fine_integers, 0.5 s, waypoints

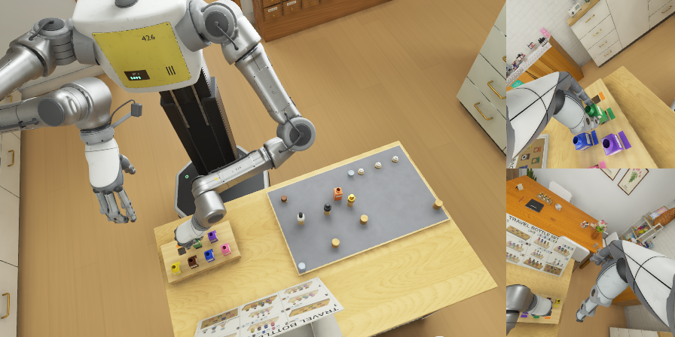R 562 10 548, 0 0 -100, 100 0 0, 104, tips 9 -10 133, 25 112 135, 7 113 135, -11 113 131. L 520 29 92, 0 0 -100, -29 96 0, 11, tips 15 -31 134, 16 -68 135, 7 -48 68, -11 -47 60. Base. Camera 951 365 1253, -51 -9 -86, 5 99 -13
56222,1040,54769,-22210,-22215,40,10370,876,-996,13307,2490,11223,13492,653,11267,13535,-1139,11307,13135,51996,2902,9214,4533,-31057,26,1094,1540,-3110,13367,1649,-6802,13480,747,-4845,6805,-1072,-4708,6014,0,0,0

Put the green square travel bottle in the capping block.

56217,1051,54770,-22209,-22215,50,10370,876,-993,13308,2491,11222,13493,655,11266,13535,-1140,11305,13136,51990,2926,8310,4533,-31057,23,0,1440,-4455,13060,1851,-5488,13079,742,-4797,6850,-1070,-4642,6025,24,-8,-2
